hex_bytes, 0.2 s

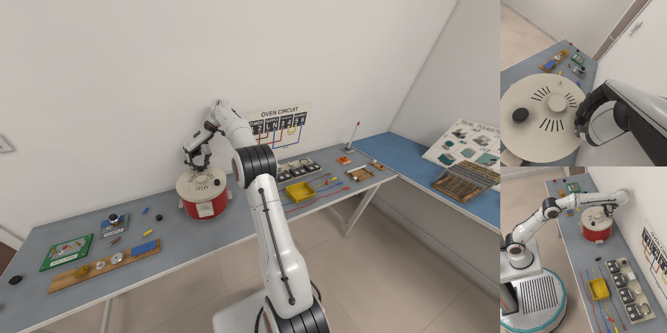R -242 506 651, 1 100 -1, -94 1 -35, 17, tips 20 47 177, 35 86 178, 9 86 178, -14 57 86, -30 58 77. Camera 682, 0 61 79, 100 0 0

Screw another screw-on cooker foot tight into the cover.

8078068028007FDB4AFBA8088177F57FB7EC7F88037EE7FC7FC8057E17FA8087E7
